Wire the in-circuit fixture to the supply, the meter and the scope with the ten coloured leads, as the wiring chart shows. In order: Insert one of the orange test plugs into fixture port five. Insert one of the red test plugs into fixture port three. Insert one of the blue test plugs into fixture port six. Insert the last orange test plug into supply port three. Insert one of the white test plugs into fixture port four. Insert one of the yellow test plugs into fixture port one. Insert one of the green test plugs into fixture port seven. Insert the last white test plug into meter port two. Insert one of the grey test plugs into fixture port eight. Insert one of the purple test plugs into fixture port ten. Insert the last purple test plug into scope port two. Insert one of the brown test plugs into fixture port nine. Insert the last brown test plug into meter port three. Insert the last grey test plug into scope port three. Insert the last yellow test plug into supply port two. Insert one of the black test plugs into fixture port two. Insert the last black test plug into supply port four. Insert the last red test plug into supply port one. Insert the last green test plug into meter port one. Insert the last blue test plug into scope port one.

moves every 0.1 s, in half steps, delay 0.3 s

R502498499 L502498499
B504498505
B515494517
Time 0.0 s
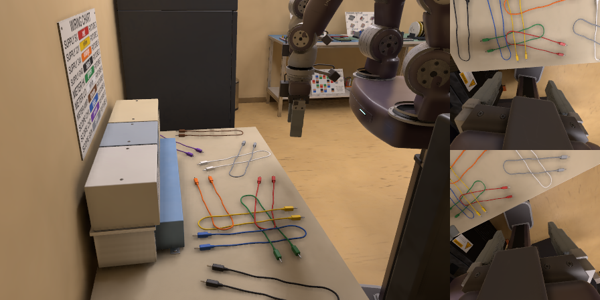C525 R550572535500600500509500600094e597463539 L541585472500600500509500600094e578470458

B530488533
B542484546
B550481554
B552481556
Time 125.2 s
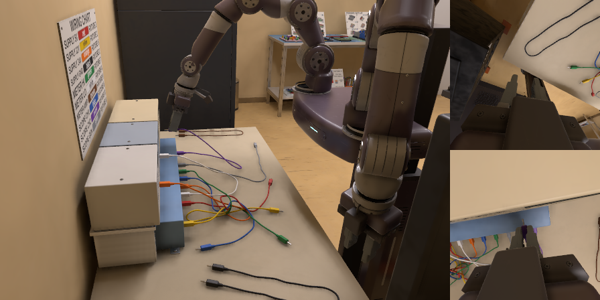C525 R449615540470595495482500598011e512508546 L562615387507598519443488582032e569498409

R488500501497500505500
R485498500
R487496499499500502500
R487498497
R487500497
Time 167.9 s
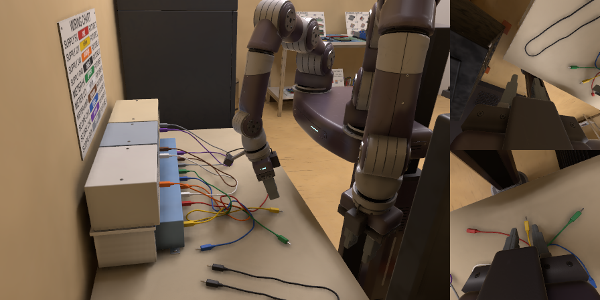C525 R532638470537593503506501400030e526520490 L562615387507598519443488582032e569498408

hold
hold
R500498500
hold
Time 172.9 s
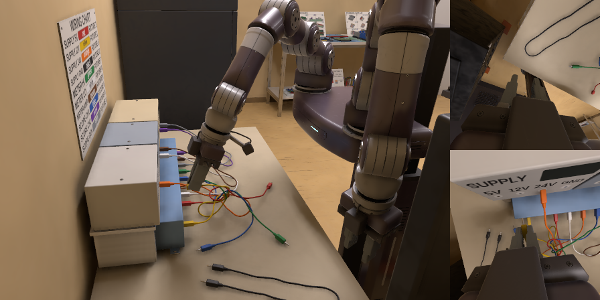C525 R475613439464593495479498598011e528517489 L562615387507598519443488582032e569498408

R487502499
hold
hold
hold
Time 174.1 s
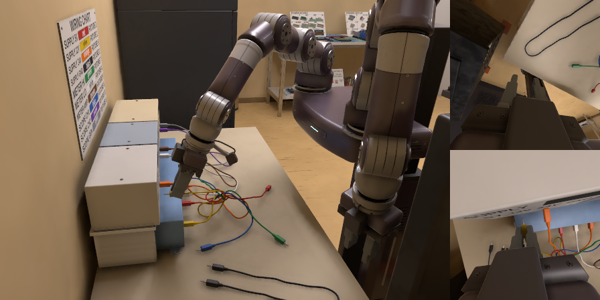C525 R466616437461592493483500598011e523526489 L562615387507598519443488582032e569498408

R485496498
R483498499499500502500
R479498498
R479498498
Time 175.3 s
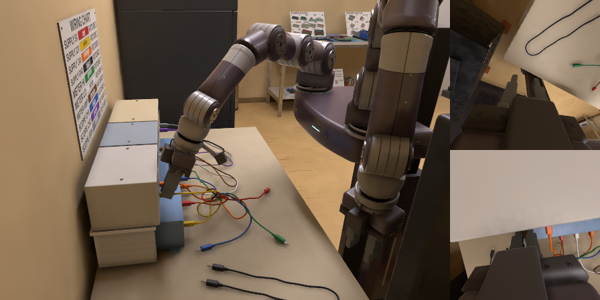C525 R460616436462592493482500598011e520532489 L563615387507598519443488582032e569498408

hold
hold
R501498502501500502519
R504500501
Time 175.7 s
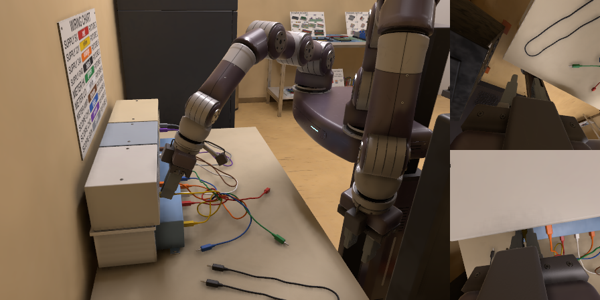C525 R460616436461592493482500598011e521531489 L562615387507598519443488582032e569498408

R506500500
hold
hold
hold
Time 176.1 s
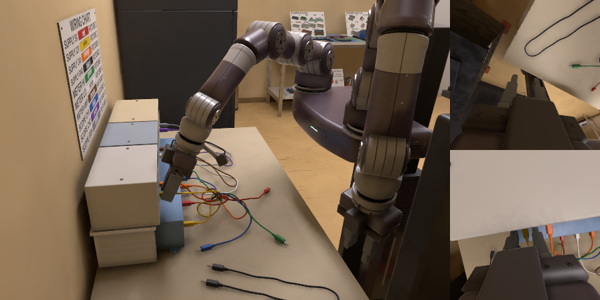C525 R461616436460592493482500598030e521531488 L562615387507598519443488582032e569498408

hold
hold
hold
hold
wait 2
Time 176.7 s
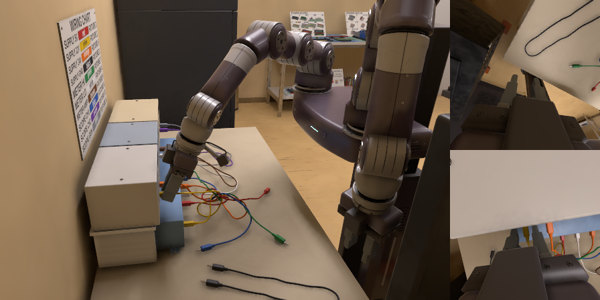C525 R461616436460591493482500598030e521530488 L562615387507598519443488582032e569498408

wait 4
R507492504 L491500507499504502500
R512486507 L478504510499508504500
R520478513 L461508517498514509500
R529474523498500499500 L442512523497520513500
R536474540497502497500 L425516529497524518500
R542480559498504494500 L414520535495528520500
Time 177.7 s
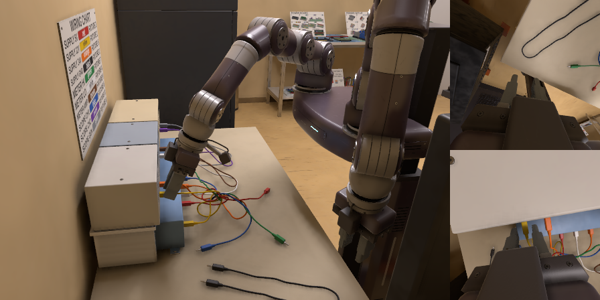C525 R463614437460591493482500598030e523526489 L557616389505598518449487585032e566498409

R545486579498506492500 L404520535494532523500
R547492593497506490500 L402520536494532523500
R547496599497506490500 L404520535492532523500
R548498603497508490500 L405520537492532523500
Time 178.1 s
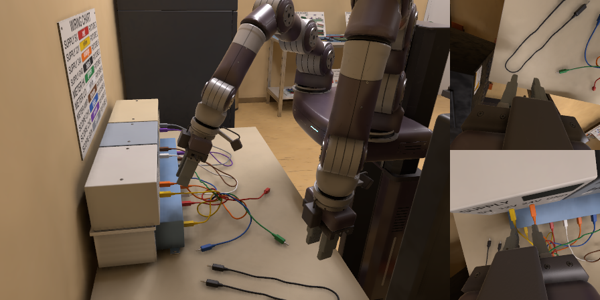C525 R472610448463592491485503599030e526511495 L539621396496599515470485594032e557501412

R548500603497508490500 L404520535491532521500
R547500601497508490500 L404518535489532522500
R547500599498508492500 L408520534489530522500
R547500601498508492500 L411522531489528520500
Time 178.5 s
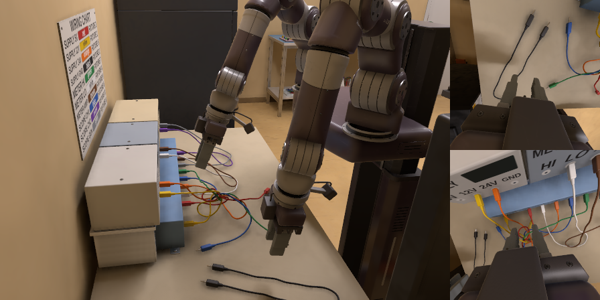C525 R482609470468594490490507599030e528499506 L518626403484598511495488599032e547506418

R550500602497508490500 L425526528490524517500
R550502602497508490500 L442532523492520515500
R548502603499508490500 L463534515494512510500
R547502601499508490500 L481530507496506507500
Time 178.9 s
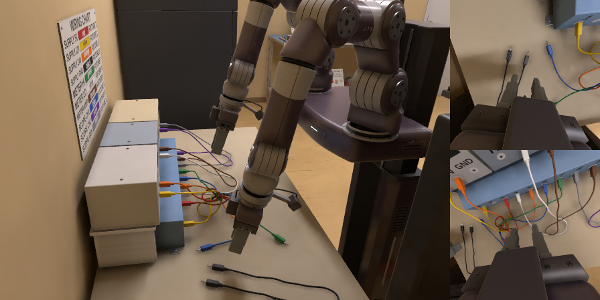C525 R492609490473596489496511599030e532492518 L499632410474596508517496598032e540515424

R539502601499508490500e508486556 L493524504
R527502603500506492500e490488553 L499516502
R511504605498506492500e565530583 L500508500
R494506604498508492500
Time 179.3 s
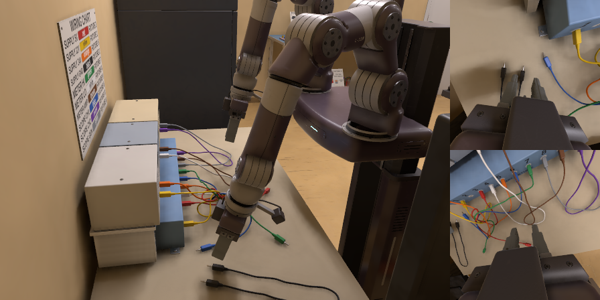C525 R501609512479597488502513599030e535488531 L494639412470595507524500597032e538523426

R481508630497510488500 L502498499500500500500
R472506620497510490500
R470506606500508492500e468508571
R477504604502508491500e487512572
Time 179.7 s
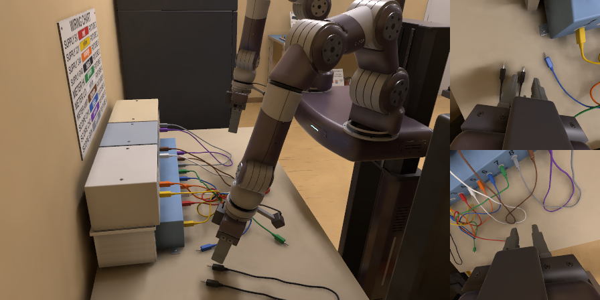C525 R501610533485598485508516598030e526486544 L493640412470595508524500597032e538524425

R493502608502508493500e495512572
R507504606500508494500e501512570
R521506604500508492500e509512568
R532506605502508491500e515510567
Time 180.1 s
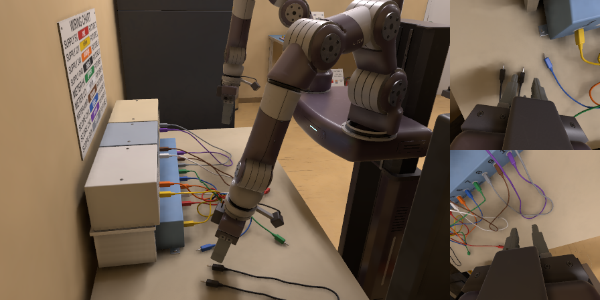C525 R497611555491598485514517598030e522488560 L493640412470595507524500597032e538524426

R540506605502508491500e521510567
R547508599502508491500e524512562
R557508586501508489500
R568506572501508489500
